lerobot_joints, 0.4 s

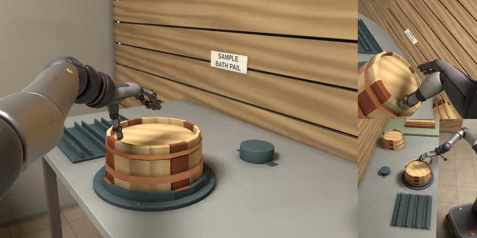R joints 151 98 28 137 -149 -53 62, 479 -259 155, 45 -2 -89, 89 -4 45, 81, tips 13 -10 103, 17 89 104, 3 90 105, -11 90 102. Torso joints 723. Base. Camera -50 -771 380, 76 58 -29, 60 -80 0
{"j1.pos": 150.5, "j2.pos": 98.4, "j3.pos": 28.1, "j4.pos": 136.6, "j5.pos": -148.7, "j6.pos": -52.9, "j7.pos": 61.9, "grip.pos": 100, "thumb_x.pos": 12.6, "thumb_y.pos": -10.1, "thumb_z.pos": 102.9, "index_x.pos": 17.3, "index_y.pos": 88.9, "index_z.pos": 104.2, "middle_x.pos": 3.3, "middle_y.pos": 89.9, "middle_z.pos": 105.1, "ring_x.pos": -10.7, "ring_y.pos": 90.1, "ring_z.pos": 101.8, "t1.pos": 722.8, "forward.pos": 0.0, "left.pos": 0.0, "turn_left.pos": 0.0}

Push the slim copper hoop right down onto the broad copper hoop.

{"j1.pos": 147.6, "j2.pos": 110.7, "j3.pos": 27.3, "j4.pos": 140.6, "j5.pos": -161.8, "j6.pos": -49.1, "j7.pos": 58.8, "grip.pos": 100, "thumb_x.pos": 12.6, "thumb_y.pos": -10.2, "thumb_z.pos": 102.9, "index_x.pos": 17.3, "index_y.pos": 88.9, "index_z.pos": 104.3, "middle_x.pos": 3.2, "middle_y.pos": 90.0, "middle_z.pos": 105.2, "ring_x.pos": -10.6, "ring_y.pos": 90.3, "ring_z.pos": 102.1, "t1.pos": 723.3, "forward.pos": 0.0, "left.pos": 0.0, "turn_left.pos": 0.0}
